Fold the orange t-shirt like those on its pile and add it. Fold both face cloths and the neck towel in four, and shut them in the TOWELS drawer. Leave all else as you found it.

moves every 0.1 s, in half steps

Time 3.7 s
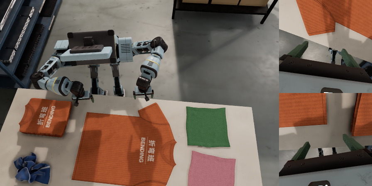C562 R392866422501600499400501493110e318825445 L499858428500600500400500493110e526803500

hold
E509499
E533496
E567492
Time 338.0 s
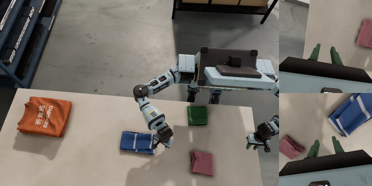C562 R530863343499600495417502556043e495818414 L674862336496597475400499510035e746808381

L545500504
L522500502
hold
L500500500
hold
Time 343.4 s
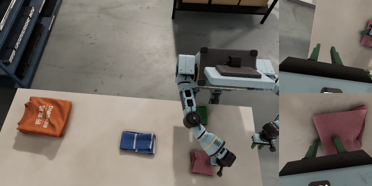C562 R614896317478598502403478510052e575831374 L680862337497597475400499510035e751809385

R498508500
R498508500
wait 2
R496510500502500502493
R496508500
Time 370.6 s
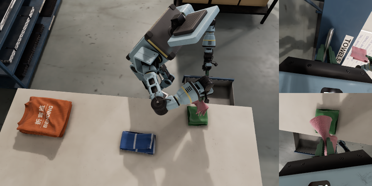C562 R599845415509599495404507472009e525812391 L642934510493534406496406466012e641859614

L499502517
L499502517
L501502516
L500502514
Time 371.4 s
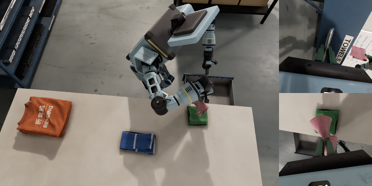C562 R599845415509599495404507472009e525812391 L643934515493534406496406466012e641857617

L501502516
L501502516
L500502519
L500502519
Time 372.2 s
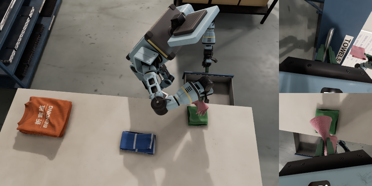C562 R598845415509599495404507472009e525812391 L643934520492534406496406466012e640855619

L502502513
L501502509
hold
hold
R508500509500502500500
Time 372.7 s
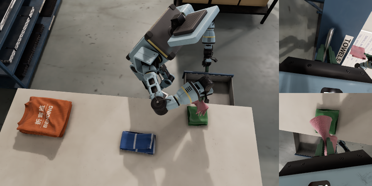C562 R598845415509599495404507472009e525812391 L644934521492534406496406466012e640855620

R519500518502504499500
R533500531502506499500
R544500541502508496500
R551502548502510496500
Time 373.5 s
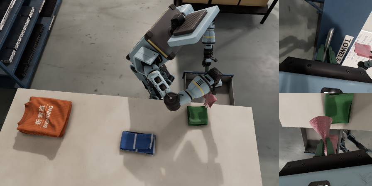C562 R617846432512599497402511485009e545811398 L644934521492534406496406466012e640855620

R560508544504514495500e554496531
R561506541504514495500e550498532
R560508540504512495500
R563512537503512493500
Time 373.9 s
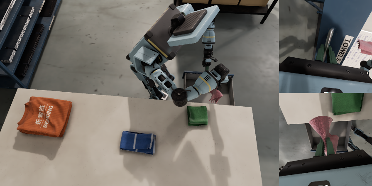C562 R631848441514599499401514495009e557811405 L644934521492534406496406466012e640854620

R565518536502510492500
R566524535501508490500
R569530536502508489500
R570538533501508487500
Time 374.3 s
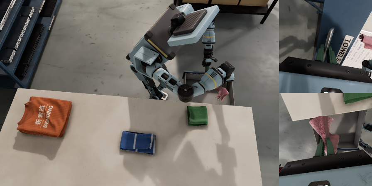C562 R645853449520598499402520502009e567813413 L644934521492534406496406466012e640854620

R566542528499508488500
R560548522499508488500
R553548518501508487500
R542554509501506490500
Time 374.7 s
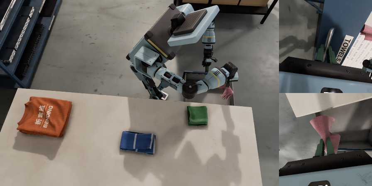C562 R658863454527596498404527507009e574818421 L644934521492534406496406466012e640854620

R533554500499504491500
R528558498500502493500
R525564498500500493500
R522572497497500492500
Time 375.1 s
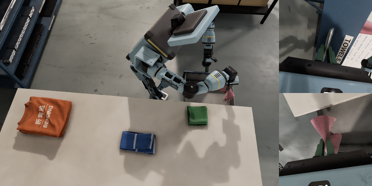C562 R665876454532595497406532508009e576825424 L644934521492534406496406466012e640854620

R517574496497502492500
R511570495498502494500
R509562496499500496500
R505548497499500496500
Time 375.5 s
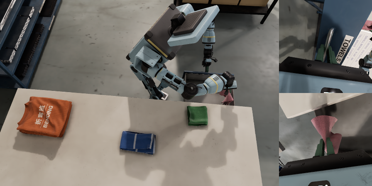C562 R667891453535594496407535508009e577833427 L644934521492534406496406466012e640854620

R503534498499500496500
R501516497
R500506500 L501502504
hold
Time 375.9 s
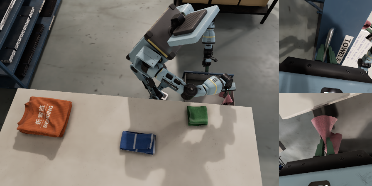C562 R668896453537593495407537508009e576836427 L644934521492534406496406466012e640854620

hold
hold
hold
hold
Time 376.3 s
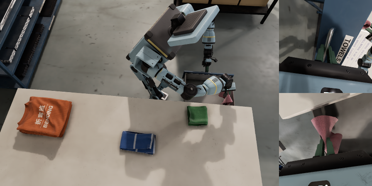C562 R668896453537593495407537508009e576836427 L644934521492534406496406466012e640854620

hold
R500500500499502498500
hold
hold
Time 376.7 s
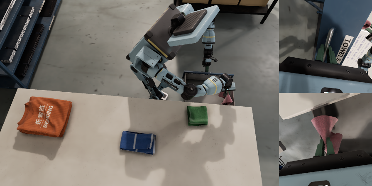C562 R668896453537593495408537508009e576836427 L644934521492534406496406466012e640854620

hold
hold
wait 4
R498500501 L498502504 B501501500
R494500502 L493502504 B503502500
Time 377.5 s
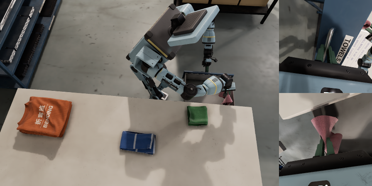C562 R668896453537593495408537508009e576836427 L644934521493534406496406466012e640854620

R489500502 L487502506 B506503500
R484500501 L483502507 B508504500
R478500500 L478502507 B510505500
R475500502 L476502507 B511506500
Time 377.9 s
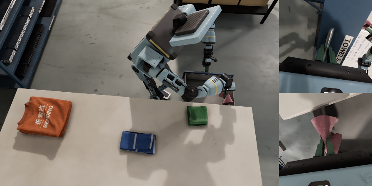C562 R668896452537593495408537508009e577836423 L644934521493534406496406466012e643855621

R473500503 L473502506 B512507500
R473500503 L473502506 B512507500
R472500502 L473500506 B512507500
R474500500 L476500507 B512507500
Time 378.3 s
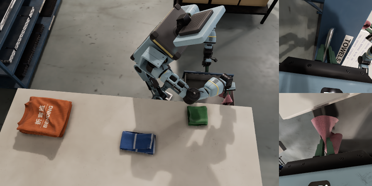C562 R668896453537593495408538508009e580836418 L643934521493534406496406466012e646856622

R478500503 L479500504 B510506500
R483500504 L484500505 B508505500
R487500502 L491500504 B506503500
R493500500 L496500505 B504502500
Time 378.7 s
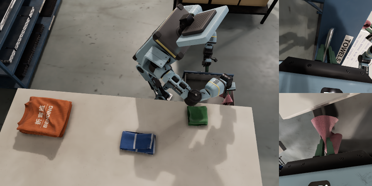C562 R668896453537593495408538508009e582836416 L643934521493534406496406466012e649857623

hold
hold
hold
R500500500 L500500500500500500500
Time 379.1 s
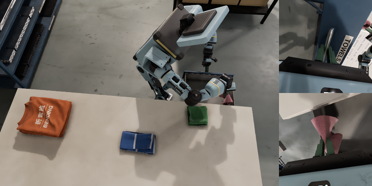C562 R668896453537593495408537508009e582836415 L643934521492534406496406466012e649857623

hold
hold
hold
hold
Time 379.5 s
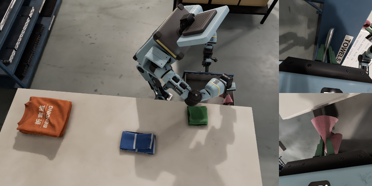C562 R668896453537593495408537508009e582836415 L643934521493534406496406466012e649857623

hold
hold
hold
hold
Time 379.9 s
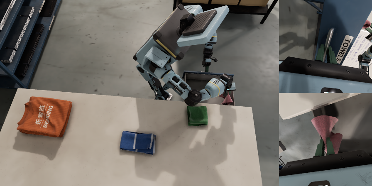C562 R668896453537593495408537508009e582836415 L643934521493534406496406466012e649857623

hold
hold
R491500501501500502500
R481500500501500504500
R469500501500502507500
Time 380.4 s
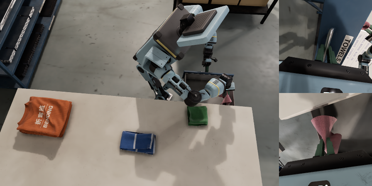C562 R665896453535594495407535508009e581836414 L643934521493534406496406466012e649857623

R460502500499502510500
R452504500499500513500
R448504501500500514500
R447506499500502514500
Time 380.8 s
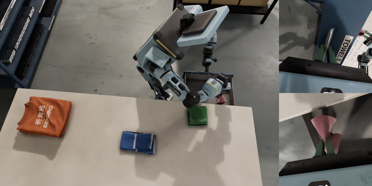C562 R655897453526596494404526509009e579835411 L643934521493534406496406466012e649857623

R448508498500502514500
R448510498499500517500
R448508498499500517500
R451508499501500516500
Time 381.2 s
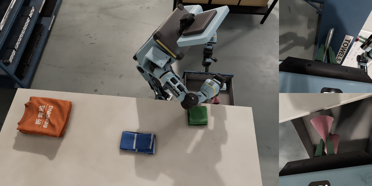C562 R644899453515599494402516509009e575836409 L643934521493534406496406466012e649857623

R456512498500502514500
R453520498500502514500
R453526498499500513500
R455532494498500511500
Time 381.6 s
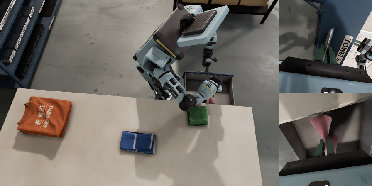C562 R634903452506600493401507509009e572837407 L643934521493534406496406466012e649857623

R461536495498500511500
R472536494498500511500
R487530492498500508500
R511524488498500504500
